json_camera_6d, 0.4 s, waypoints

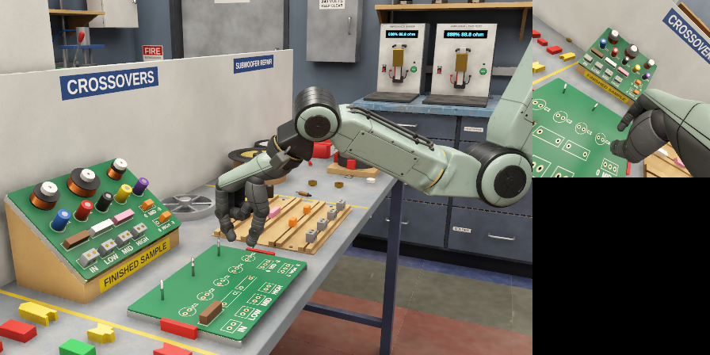R -45 103 906, -3 96 29, -87 -17 47, 10, tips 19 35 149, 21 77 150, 8 52 89, -13 48 80. Base. Camera 1279, 0 -96 -28
{"arm": {"position": [-0.045, 0.103, 0.906], "rotation": [-0.496, 0.235, -0.836, -0.868, -0.170, 0.467], "gripper": 0.010, "thumb": [0.019, 0.035, 0.149], "index": [0.021, 0.077, 0.150], "middle": [0.008, 0.052, 0.089], "ring": [-0.013, 0.048, 0.080]}, "base": [0.000, 0.000, 0.000]}

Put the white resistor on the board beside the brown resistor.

{"arm": {"position": [-0.010, 0.066, 1.061], "rotation": [-0.497, 0.240, -0.834, -0.867, -0.168, 0.469], "gripper": 0.010, "thumb": [0.019, 0.035, 0.149], "index": [0.020, 0.077, 0.150], "middle": [0.007, 0.053, 0.089], "ring": [-0.013, 0.049, 0.080]}, "base": [0.000, 0.000, 0.000]}
